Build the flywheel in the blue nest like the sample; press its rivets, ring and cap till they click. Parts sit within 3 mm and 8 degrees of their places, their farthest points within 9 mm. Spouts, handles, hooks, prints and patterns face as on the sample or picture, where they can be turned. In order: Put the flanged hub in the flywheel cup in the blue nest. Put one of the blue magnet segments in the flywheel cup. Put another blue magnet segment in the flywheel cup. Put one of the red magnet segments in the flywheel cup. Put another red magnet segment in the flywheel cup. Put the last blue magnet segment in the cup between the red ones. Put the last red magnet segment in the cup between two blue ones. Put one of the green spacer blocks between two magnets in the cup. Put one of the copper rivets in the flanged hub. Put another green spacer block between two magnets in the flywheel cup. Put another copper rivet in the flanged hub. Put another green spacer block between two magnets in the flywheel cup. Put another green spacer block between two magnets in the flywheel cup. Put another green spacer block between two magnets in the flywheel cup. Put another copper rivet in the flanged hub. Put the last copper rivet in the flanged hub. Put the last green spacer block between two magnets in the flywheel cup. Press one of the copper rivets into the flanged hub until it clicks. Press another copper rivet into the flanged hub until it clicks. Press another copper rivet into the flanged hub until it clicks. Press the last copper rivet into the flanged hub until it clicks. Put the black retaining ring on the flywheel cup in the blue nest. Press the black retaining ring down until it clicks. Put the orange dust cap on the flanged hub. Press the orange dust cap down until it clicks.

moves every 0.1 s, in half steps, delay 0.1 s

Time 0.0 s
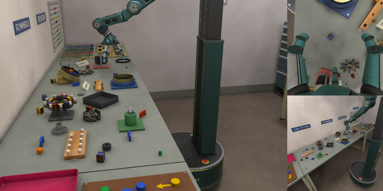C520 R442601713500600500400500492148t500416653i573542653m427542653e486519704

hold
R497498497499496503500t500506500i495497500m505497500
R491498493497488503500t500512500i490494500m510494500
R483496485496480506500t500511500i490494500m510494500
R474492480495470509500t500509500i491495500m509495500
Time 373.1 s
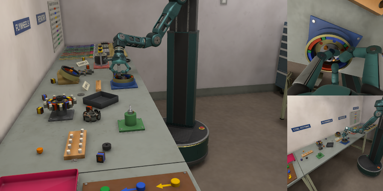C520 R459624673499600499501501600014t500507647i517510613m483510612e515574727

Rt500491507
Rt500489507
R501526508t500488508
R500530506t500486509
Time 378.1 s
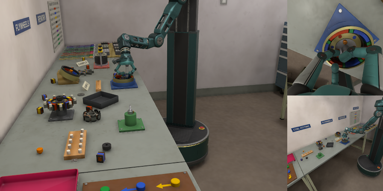C520 R471624665499600498478501598014t500508647i517510613m483510612e518574724

R498528510t500487509
Rt500486509
Rt500486509
R497516512t500485509
R498502516t500484510
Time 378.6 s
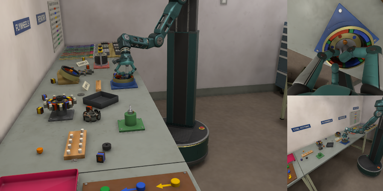C520 R471624665499600499478501598014t500507648i517510613m483510612e518574724

R500490515501498497500t500484509
R505482511501496497500t500486507
R510480519502492499500
R509482531500490500500t500501499
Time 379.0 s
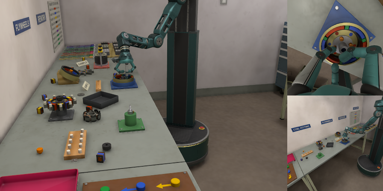C520 R470621668500600500477500597015t500492657i517510613m483510612e518575725

R497496538500488500500t500509496
R485506537500488500500t500510495
R484514524500490500500t500507497
R489516509
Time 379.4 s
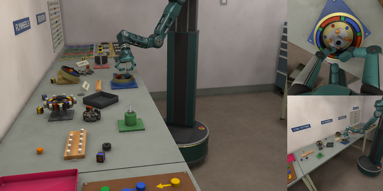C520 R470620675499600500469500595012t500496654i517510613m483510612e518576728

R494518500
R499518498t500501499
R502522499
R502528499
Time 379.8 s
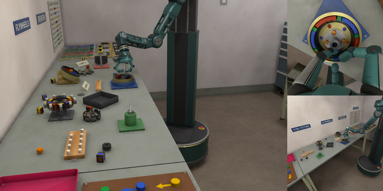C520 R469622676499600499467500594010t500501652i517510613m483510612e518576729

R500532500t500496502
R499534503t500496503
Rt500494505
hold
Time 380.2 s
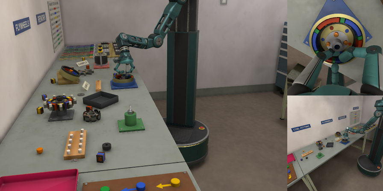C520 R469624674499600499467501594014t500506647i517510613m483510612e518576728

Rt500491507
R496528510t500489508
R496526510t500488509
R495514513t500486509
R496498517t500485510
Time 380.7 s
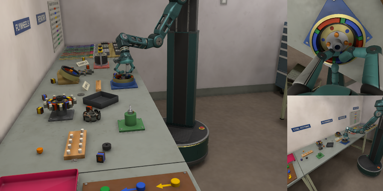C520 R469624674499600499467501594014t500507648i517510613m483510612e518576728

R500482515t500485508
R507468512t500488506
R520460516t500495502
R526462521t500506497
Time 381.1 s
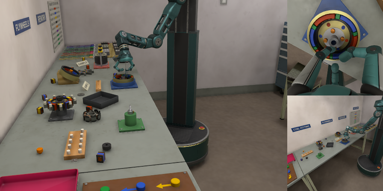C520 R469620677500600500467500595015t500491657i517510613m483510612e518577729

R520476516t500509495
Rt500508496
hold
R497502499
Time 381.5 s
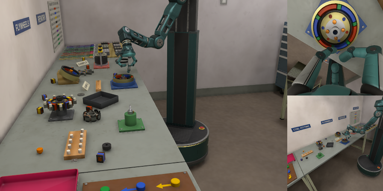C520 R473614680499600500467500595010t500498653i517510613m483510612e520578731

R500500500
hold
hold
hold
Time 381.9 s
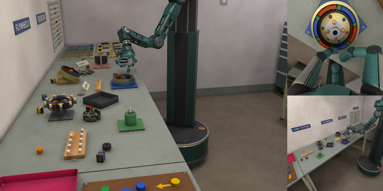C520 R473615680500600500467500594009t500500653i517510613m483510612e520578731

hold
hold
Rt500496501i501501504m499501504
Rt500475507i509505522m491505522
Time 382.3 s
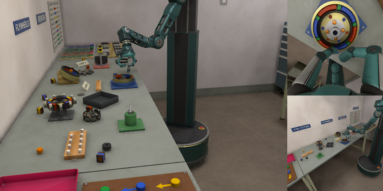C520 R473615680500600500467500594009t500500653i517510613m483510612e520578731

Rt500447508i530517538m470517538
Rt500430500i544525534m456525534
Rt500447495i545526517m454526517
Rt500467491i529517502
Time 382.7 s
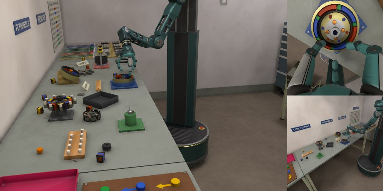C520 R473615680500600500467500594085t500449661i544525650m457525650e520578731

Rm486508498
hold
hold
R489494515500508500500
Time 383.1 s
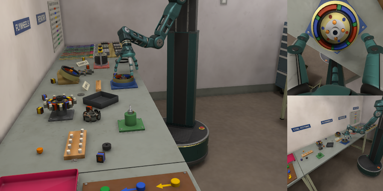C520 R473615680500600500467500594148t500416653i572542653m427542653e520578731

R479488533500518500500
R466482553500528500500
R458478570500536500500
R454474580500540500500
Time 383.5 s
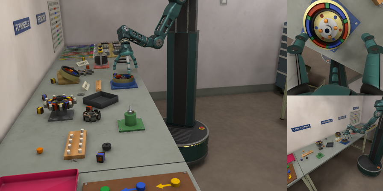C520 R469612686499600500478500598148t500416652i573542652m427542652e519578734

R454474582500540500500
R457474583502540499500
R460474584502540499500
R462472585500540500500
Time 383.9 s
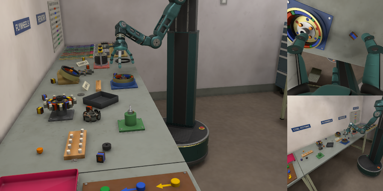C520 R459607703500600499507501600148t500416652i573542652m427542652e516579741

R464472589500540500500
R465474591502538499500
R467474592502538499500
R470474593501540502500
